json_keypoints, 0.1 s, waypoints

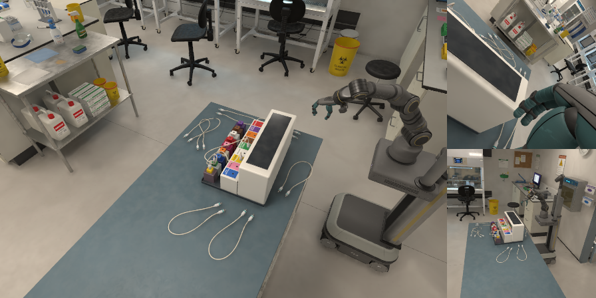R 495 279 1193, -1 -7 -100, 98 -19 0, 40, tips 13 13 104, 20 66 105, 5 66 105. Base. Camera 402 1327 1977, 35 -60 -72, -87 -49 -1
{"arm": {"points": [496.8, 287.1, 1312.7, 465.8, 284.7, 1192.9, 525.1, 273.3, 1193.1], "thumb": [12.8, 12.9, 104.4], "index": [20.2, 65.9, 105.2], "middle": [5.1, 65.9, 105.1]}, "base": [0.0, 0.0, 0.000]}

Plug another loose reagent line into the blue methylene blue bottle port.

{"arm": {"points": [497.5, 291.3, 1311.2, 465.9, 288.6, 1191.5, 526.2, 277.0, 1191.6], "thumb": [12.9, 12.8, 104.4], "index": [20.2, 66.6, 105.1], "middle": [5.1, 66.0, 105.0]}, "base": [8.1, 69.9, 0.000]}
